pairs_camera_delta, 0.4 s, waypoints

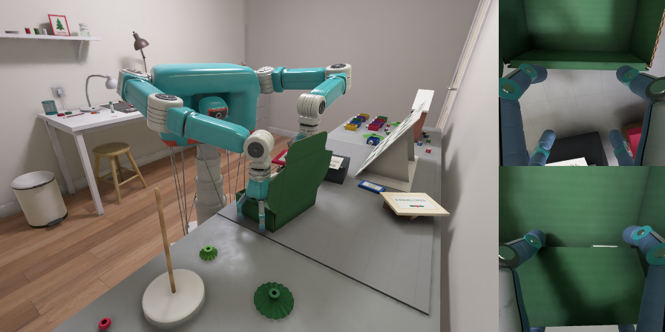R 32 143 712, 4 91 40, 3 40 -92, 96, tips 0 -55 123, 60 0 122, 0 55 123, -54 0 123. L 186 9 846, -1 91 42, -100 -1 0, 92, tips 0 53 123, 53 0 123, 0 -53 123, -53 0 123. Base. Camera 464, 2 -90 -43

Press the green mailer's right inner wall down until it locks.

R: position x=-8 y=-53 z=-30 rotation rx=-0.1 ry=-0.5 rz=+2.2 grip=+1 thumb thumb_x=+0 thumb_y=+0 thumb_z=-1 index index_x=-7 index_y=+0 index_z=+1 middle middle_x=+0 middle_y=-2 middle_z=+0 ring ring_x=+1 ring_y=+0 ring_z=+0 | L: position x=+0 y=+1 z=+0 grip=-1 thumb thumb_x=+0 thumb_y=+0 thumb_z=+0 index index_x=+0 index_y=+0 index_z=+0 middle middle_x=+0 middle_y=+0 middle_z=+0 ring ring_x=+0 ring_y=+0 ring_z=+0 | base forward=+0 left=+0 turn_left=+0.0
